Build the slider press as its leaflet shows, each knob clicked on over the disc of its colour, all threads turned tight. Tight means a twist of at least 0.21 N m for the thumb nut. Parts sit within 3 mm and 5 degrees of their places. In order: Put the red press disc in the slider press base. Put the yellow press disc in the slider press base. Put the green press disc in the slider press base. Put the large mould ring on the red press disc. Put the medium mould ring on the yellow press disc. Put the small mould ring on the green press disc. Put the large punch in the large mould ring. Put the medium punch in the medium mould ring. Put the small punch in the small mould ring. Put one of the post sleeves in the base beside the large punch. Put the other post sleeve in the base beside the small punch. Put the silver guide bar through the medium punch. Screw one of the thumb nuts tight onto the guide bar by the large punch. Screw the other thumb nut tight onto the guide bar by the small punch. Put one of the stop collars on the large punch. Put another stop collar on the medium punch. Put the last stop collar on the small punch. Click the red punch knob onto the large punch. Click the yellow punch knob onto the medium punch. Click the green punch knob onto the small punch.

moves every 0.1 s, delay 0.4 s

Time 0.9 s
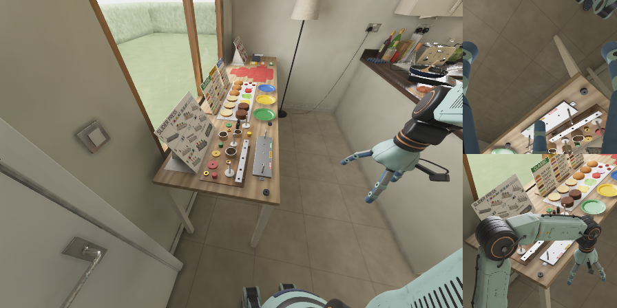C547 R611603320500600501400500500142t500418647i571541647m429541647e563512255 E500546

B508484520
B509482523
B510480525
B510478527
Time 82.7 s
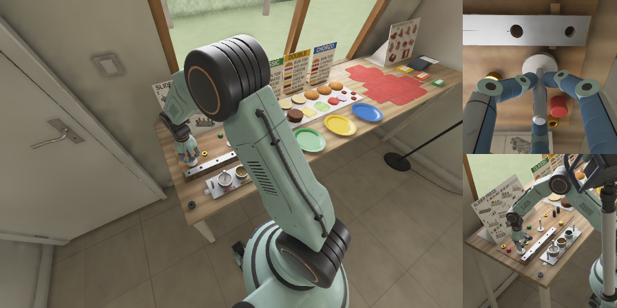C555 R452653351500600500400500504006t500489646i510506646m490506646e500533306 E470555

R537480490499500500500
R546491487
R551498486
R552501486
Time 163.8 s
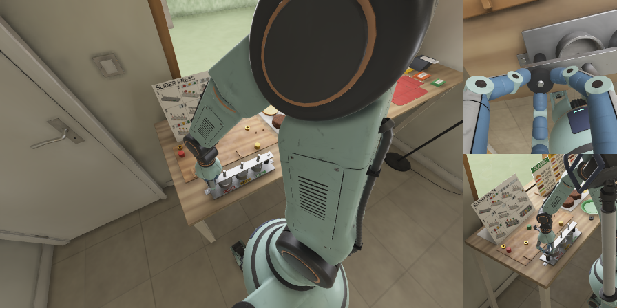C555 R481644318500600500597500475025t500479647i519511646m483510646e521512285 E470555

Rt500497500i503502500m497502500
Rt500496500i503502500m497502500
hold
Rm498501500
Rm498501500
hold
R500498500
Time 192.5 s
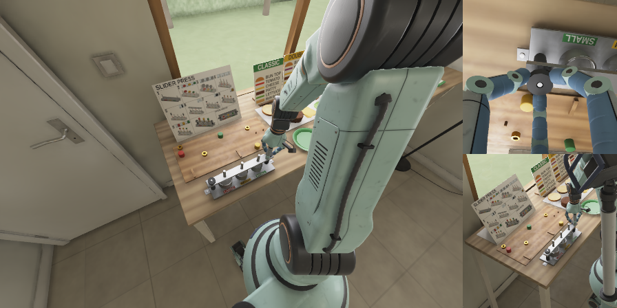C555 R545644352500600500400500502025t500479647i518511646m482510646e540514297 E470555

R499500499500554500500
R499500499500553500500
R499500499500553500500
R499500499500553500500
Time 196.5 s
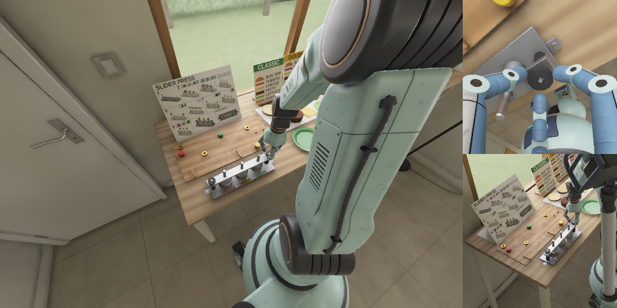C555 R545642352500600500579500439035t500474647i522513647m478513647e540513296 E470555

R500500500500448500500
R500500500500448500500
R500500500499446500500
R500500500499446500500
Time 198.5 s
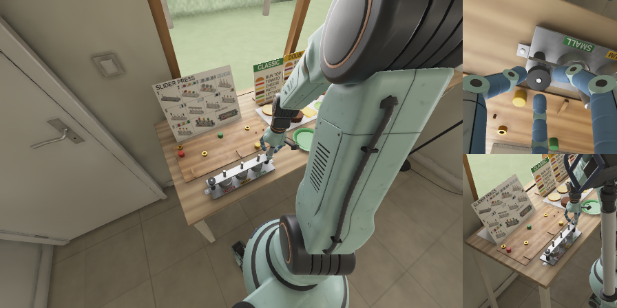C555 R545641352500600500406500466035t500474647i522513647m477513647e540513296 E470555

R500505500500490500500
hold
R500500500500500500500
hold
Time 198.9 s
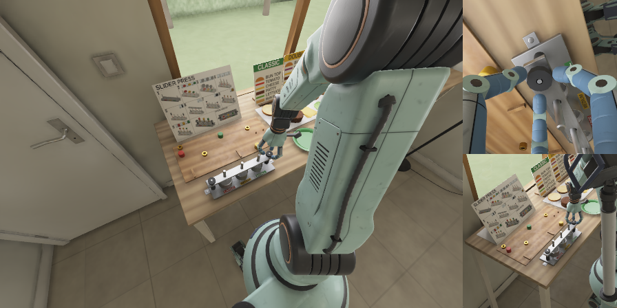C555 R545642352500600500458500409035t500474647i522513647m477513647e540513296 E470555

hold
Rt500506500i495497500m505497500
hold
Rt500506500i495497500m505497500
Rt500501499i499500500m505497500
Rt500505498i496498498m504498498
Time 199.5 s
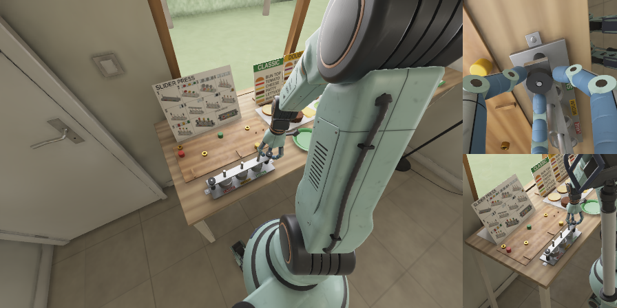C555 R544643352500600500467500406035t500474647i522513647m477513647e540514297 E470555

Rt500508497i492495496m508496496
R500501500500504500500t500509497i491495496
R500500500500523500500m508496496
R500500499500542500500m507495496
R500500499500551500500i491495496
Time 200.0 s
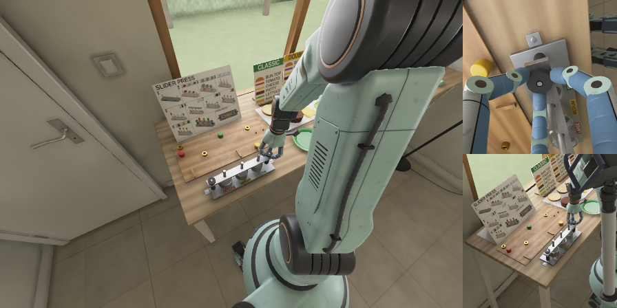C555 R545643352500600500467500406027t500478647i519511647m482510648e540514297 E470555

R500500499500553500500
R500500499500554500500t500510496i490494496m509494496
R500500499500554500500i489494495m511494495
R500500499500553500500t500511496i489493495m511493495
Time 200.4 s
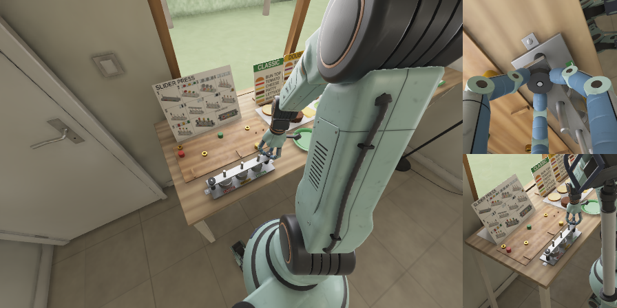C555 R544644352500600500438500422026t500479647i519510647m482511647e540514297 E470555

R500500499500553500500
R500500499499554500500i490493495
R499500499499553500500
R499500499500552500500
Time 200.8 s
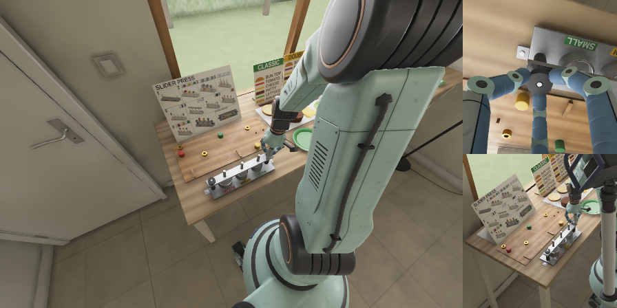C555 R545644352500600501402500481025t500479647i518510647m482510647e540514297 E470555

R499500499500554500500
R499500499500553500500
R499500499500553500500
R499500499500553500500
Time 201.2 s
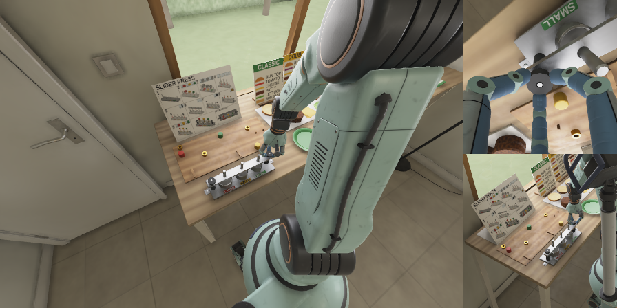C555 R545644352500600500425500566025t500479647i517511646m482510647e540514297 E470555

R499500499500553500500
R499500499500553500500
R499500500500554500500
R499500500500554500500t500509496i490491495m512492494
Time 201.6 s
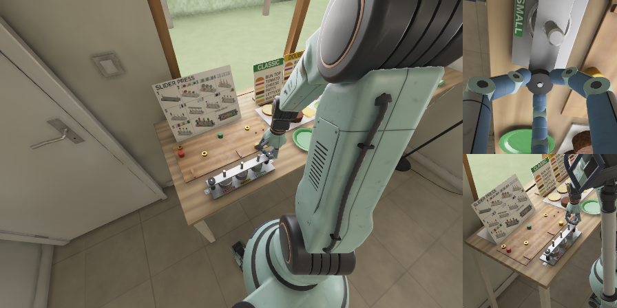C555 R545644352500600500496500600025t500480647i517511647m481510647e540514297 E470555

R499500500500553500500
R499500500500552499500
R499500500500554499500
R499500500500553500500
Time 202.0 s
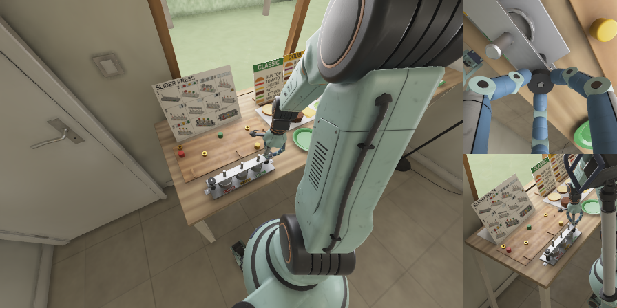C555 R545644352500600500570500572025t500480647i518511647m482511647e540514297 E470555

R500500500500553500500
R500500500500553500500
R499500501500554500500
R500500501500554499500
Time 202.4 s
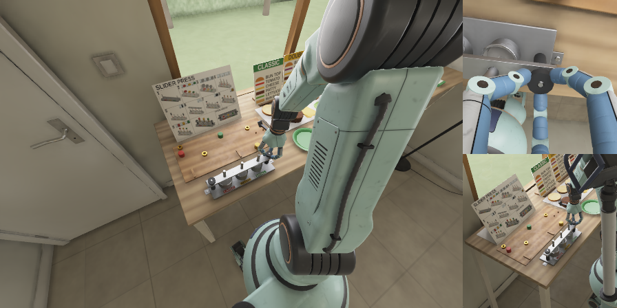C555 R545644352500600500600500498025t500480647i519511647m482511647e540514298 E470555

R500500500500549499500
R500500500500531500500i488493494m510492495
R500500500500511500500
hold
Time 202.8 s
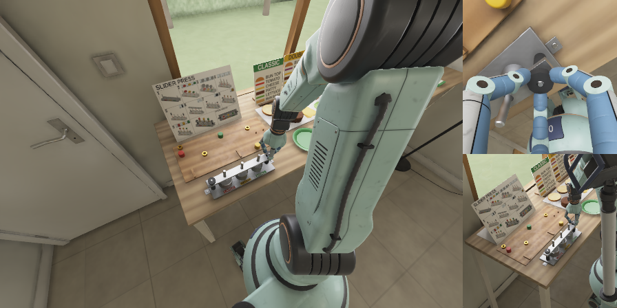C555 R545644352499600500568500427025t500480647i519510647m483511647e540514298 E470555

hold
Rt500508497i491495496m508494496
Rt500503499i497498499m503498499
Rt500499500i501500500m499501500
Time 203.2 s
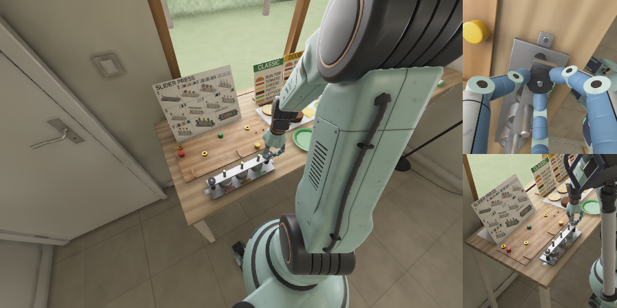C555 R544644352500600500526500404025t500479647i519510647m483510647e540514298 E470555

Rt500497500i503501500m497502500
Rt500495500i504502500m496502500
Rt500495499i504503499m496502499
Rt500497500i501502500m497501500
hold
R500499500t500501500i499500500
R500497500
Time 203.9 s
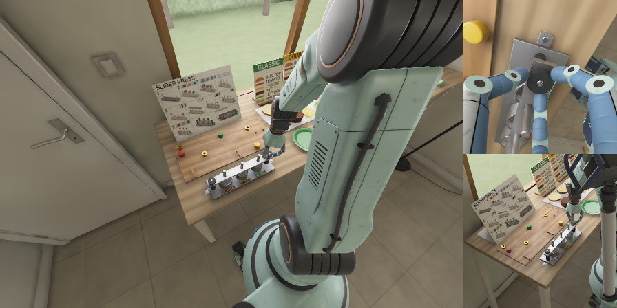C555 R544644352500600500527500404032t500476647i522512647m480512647e540514298 E470555

R500495500500496500500
R500496500500477500500
R500497500500458500500
R500498500500449500500
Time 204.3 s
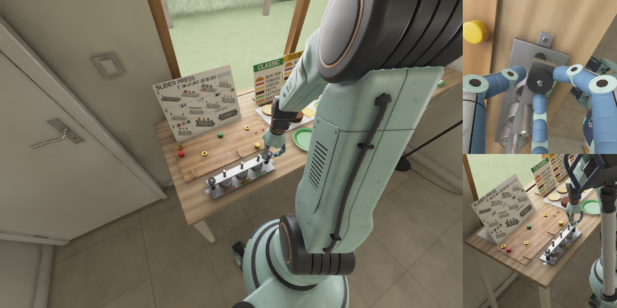C555 R544643352500600500527500404037t500473647i523513647m477513647e540514297 E470555

R500499500500447501500
R500499500500447501500
R501499500500447500500
R500500500500447500500
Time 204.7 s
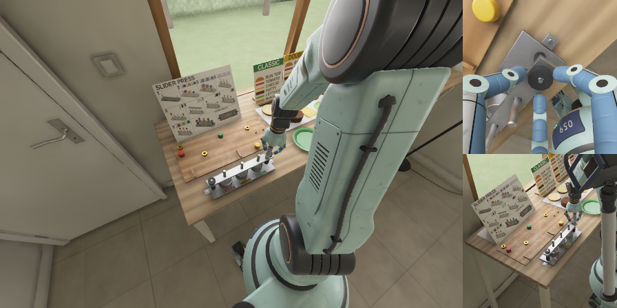C555 R545642352500600500557500418036t500474647i523513647m477513647e540513296 E470555

R500500500500447500500
R500500500500446500500
R500500500499447500500
R500500500499447500500
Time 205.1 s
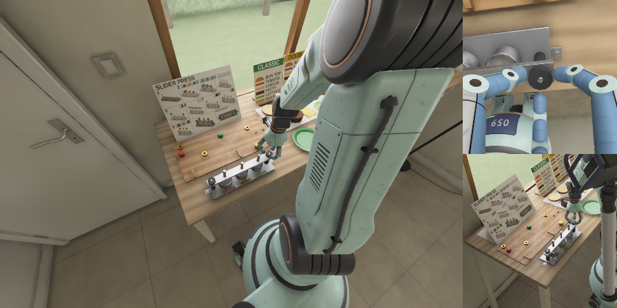C555 R545641352500600500600500494036t500474647i523513647m477513647e540513296 E470555

R500500500500447500500
R500500500500447501500
R500500500500447501500
R500500500500446500500
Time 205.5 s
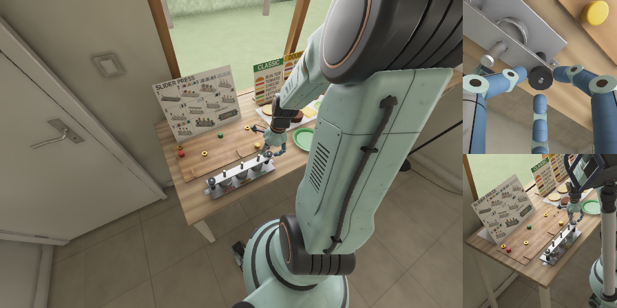C555 R545641352500600500573500568036t500474647i523513647m477513647e540513296 E470555

R500500500500447500500
R500500500500447500500
R500500500500448500500
R500500500500448500500
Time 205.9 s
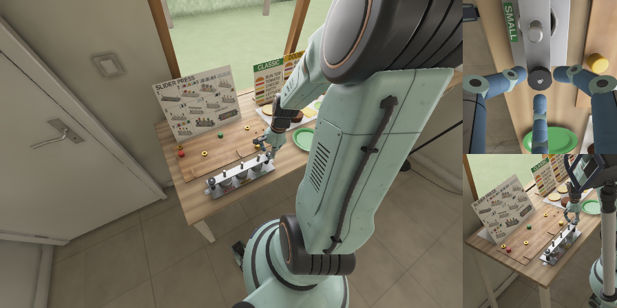C555 R545641352500600500511500599036t500474647i523513647m477513647e540513296 E470555

R500500500500446500500
R500500500500447500500
R500500500500447500500
R500500500500447500500
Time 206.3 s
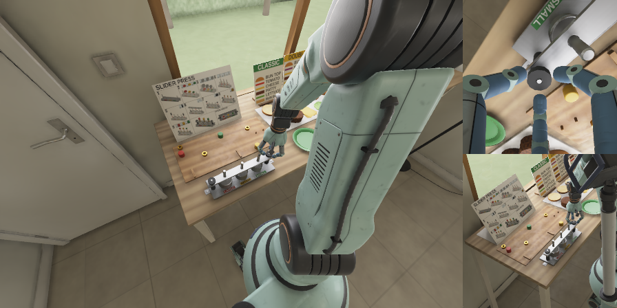C555 R545641352500600500428499570036t500474647i523513647m477513647e540513295 E470555

R500500500500447500500
R500501500500447500500
R500502500500447500500
R500502500500446500500
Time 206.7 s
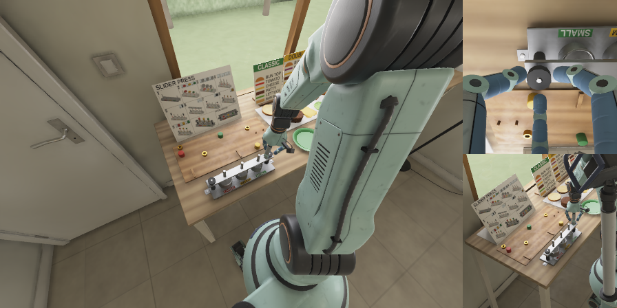C555 R545641352500600500400500496036t500474647i523513647m477513647e540513296 E470555

R500502500500451500500
R500504500500470500500
R500505499500489500500
R500503500
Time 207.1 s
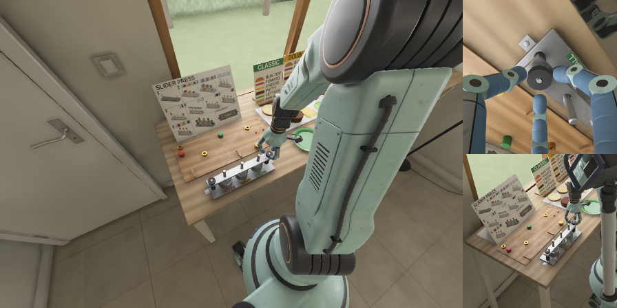C555 R545642352500600500434500425036t500474647i523513647m477513647e540513296 E470555

hold
hold
hold
Rt500506500i496497500m505497500
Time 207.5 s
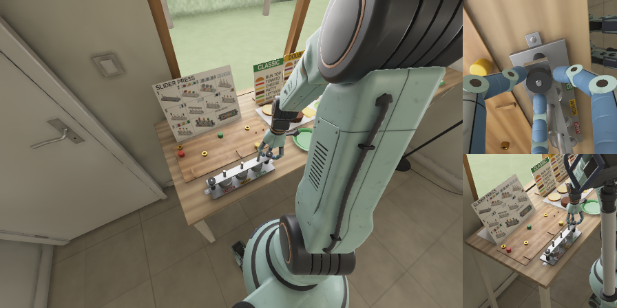C555 R545644352500600500467500406036t500474647i523513647m477513647e540514297 E470555

hold
Rt500506500i496497500m505497500
Rt500501500i495497500m505497500
Rt500503499i498499499m502499499
Rt500507497i494496497m506496497
Rt500510496i490494495m510494495
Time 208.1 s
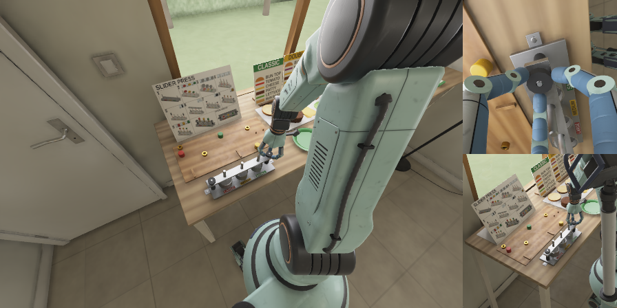C555 R545643352500600500467500406029t500478647i520512647m480511647e540514297 E470555

Rt500511495i489493494m511493494
R500500499500512500500
R500500499500534500500
R500500500500548500500
R500500500500553500500
R500499499500553499500
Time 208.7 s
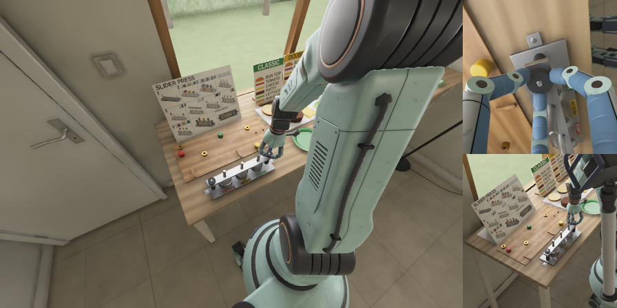C555 R545644352500600500467500406026t500479647i519511647m483510647e540514297 E470555

R500499499500553499500
R500500499500553500500
R500500499500553500500
R500500499500553500500
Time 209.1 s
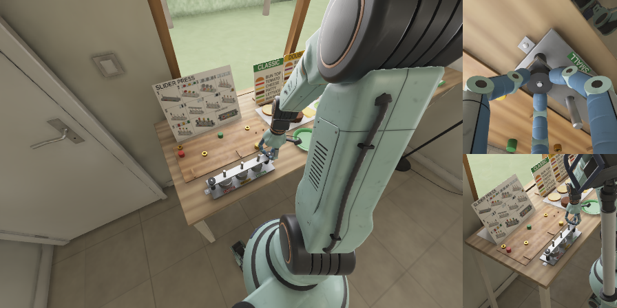C555 R545644352500600500423500436025t500479647i518510646m483510646e540514297 E470555

R500500499500554500500
R500499499500553500500
R499499499500553500500
R499500499500553500500
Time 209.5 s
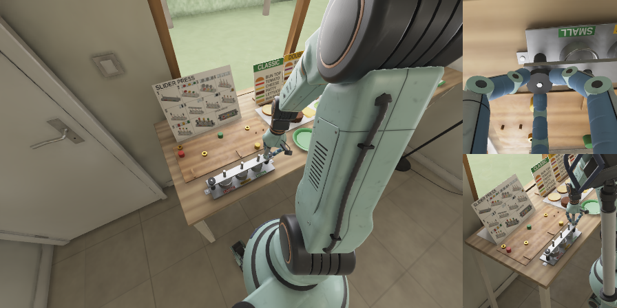C555 R545644352500600500402500521025t500479647i518510646m483510646e540514297 E470555

R499500499500553500500
R499499499500554500500
R499499499500554500500
R499500499500553500500
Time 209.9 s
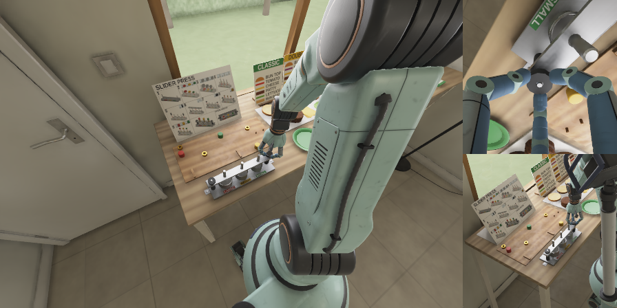C555 R545644352500600500440500580025t500479647i518511646m482511646e540514297 E470555

R499500499500554500500
R499499500501553500500m510491494
R499499500501553500500
R499499500500553500500
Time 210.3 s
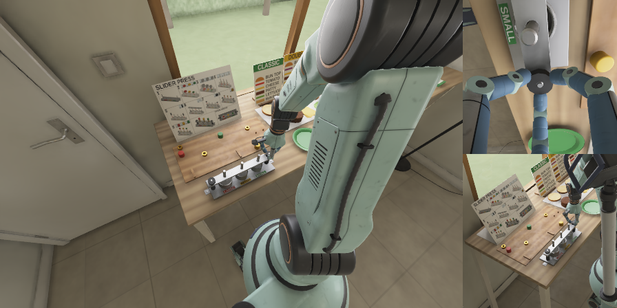C555 R545644352500600500526500597025t500480646i518511646m482511646e540514297 E470555

R499500500500554500500
R499500500500553500500
R499499500500553500500
R499499500500553500500
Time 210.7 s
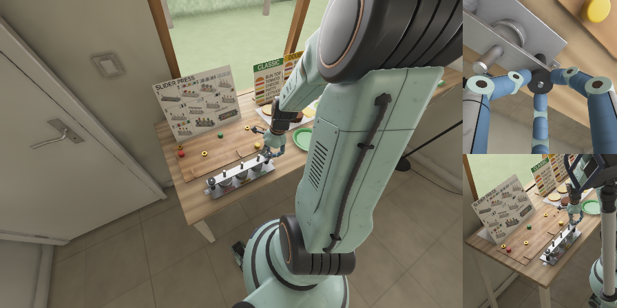C555 R545644352500600500588500548025t500480646i518511646m482511646e540514297 E470555

R500499500500553499500
R500499500500554499500
R499499500501553500500
R500499500501542500500
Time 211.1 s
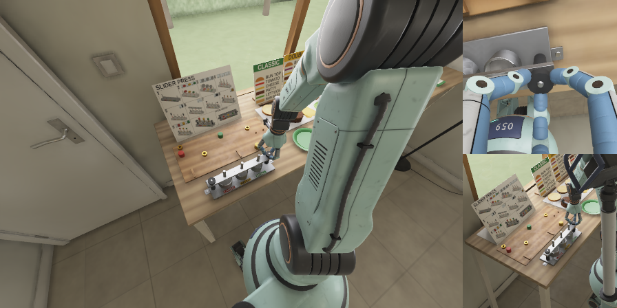C555 R545644352500600500598500479025t500480646i518511646m483511646e540514298 E470555

R500499500500520500500
hold
hold
R500499500500500500500
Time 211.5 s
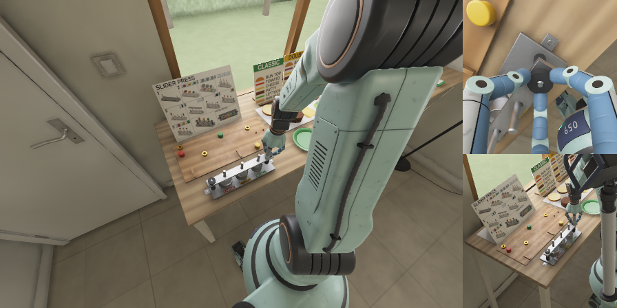C555 R545644352500600500544500410025t500480646i519511646m483511646e540514297 E470555

hold
Rt500505498i495496498m505495498
Rt500499500i499500500m501500500
Rt500498500i502501500m498501500
Rt500496500i503502500m497502500
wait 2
Rt500499500m498500500
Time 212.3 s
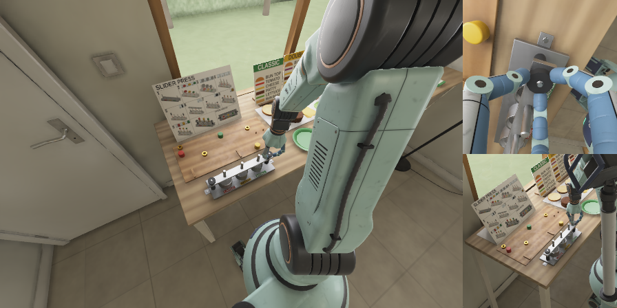C555 R545644352500600500527500404027t500478647i519511647m482511647e540514298 E470555

Rm498500500
R500499500
R500496500
R500495500500488500500
R500497500500467500500
R500498500500452500500
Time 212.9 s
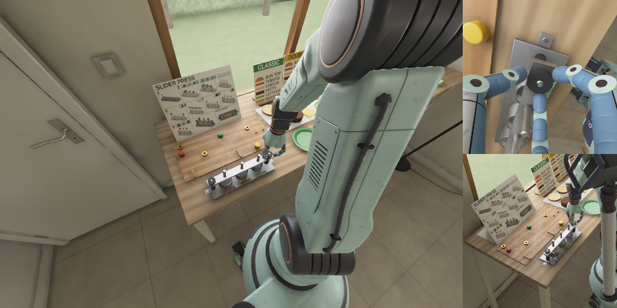C555 R545644352500600500527500404034t500475647i522513647m479513647e540514297 E470555

R500498500500447500500
R500498499500446500500
R500499499499447500500
R500500500499447500500
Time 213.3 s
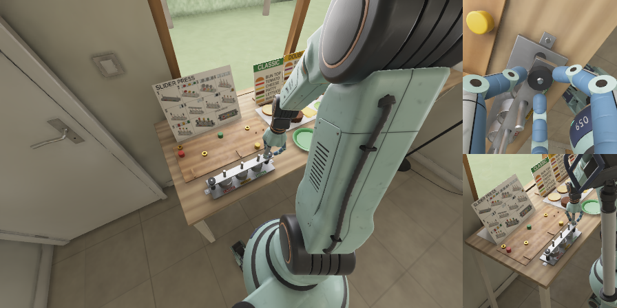C555 R545642352500600500548500412035t500474647i522513647m478513647e540513296 E470555

R500500501500447501500
R500500500500447501500
R500500500500447500500
R500500500500448500500
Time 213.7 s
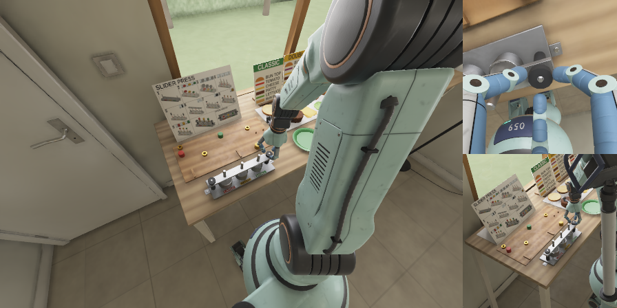C555 R545641352500600500597500475035t500474647i522513647m478513647e540513296 E470555

R500500500500447500500
R500500500500447500500
R500500500499446500500
R500500500499446500500
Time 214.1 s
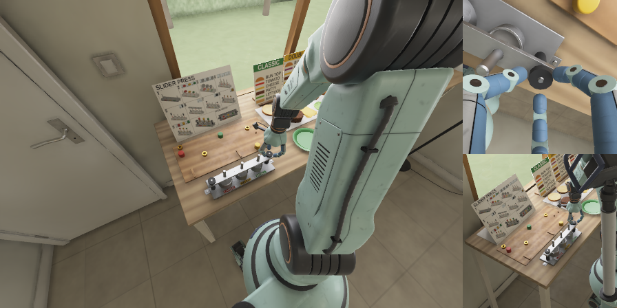C555 R545641352500600500585500552035t500474647i522513647m478513647e540513296 E470555

R500500500500447501500
R500500500500447501500
R500500500500446500500
R500500500500447500500
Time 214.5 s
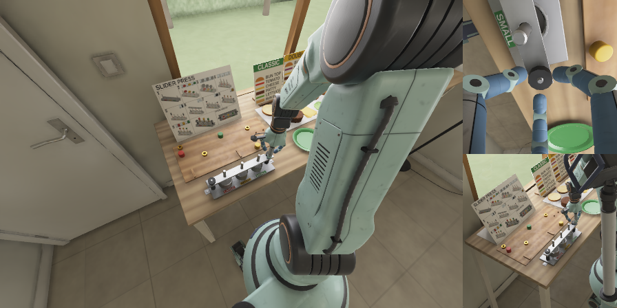C555 R545641352500600500521500598035t500474647i522513647m478513647e540513296 E470555

R500500500500447500500
R500500500500447500500
R500500500500447500500
R500500500500447500500
